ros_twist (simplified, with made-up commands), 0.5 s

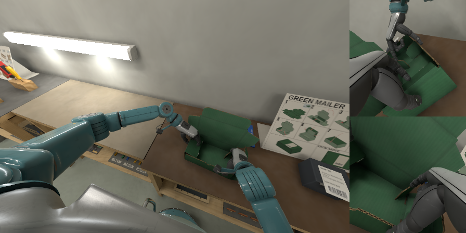R 405 -134 62, 15 12 -98, 97 -23 12, 70, tips 16 -9 122, 15 107 123, 6 43 74. L 447 40 61, -3 -29 -96, 8 95 -29, 23, tips 16 -21 125, 15 -75 125, 7 -44 74. Base. Head 19 47. Camera 128 26 586, 65 22 -73, 32 -95 0

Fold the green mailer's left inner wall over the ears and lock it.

right_twist: {linear: {x: 0.000, y: 0.000, z: 0.000}, angular: {x: 0.00, y: 0.00, z: 0.00}}
right_gripper: {position: 0.055}
right_thumb: {thumb_x: 0.000, thumb_y: 0.000, thumb_z: 0.000}
right_index: {index_x: 0.000, index_y: 0.000, index_z: 0.000}
right_middle: {middle_x: 0.000, middle_y: 0.000, middle_z: 0.000}
left_twist: {linear: {x: 0.005, y: -0.002, z: -0.014}, angular: {x: 0.19, y: -0.02, z: 0.01}}
left_gripper: {position: 0.003}
left_thumb: {thumb_x: 0.001, thumb_y: -0.025, thumb_z: -0.008}
left_index: {index_x: 0.002, index_y: 0.031, index_z: -0.006}
left_middle: {middle_x: 0.000, middle_y: 0.000, middle_z: -0.006}
cmd_vel: {linear: {x: 0.000, y: 0.000}, angular: {z: 0.000}}
head: {pan: 0.00, tilt: 0.00}
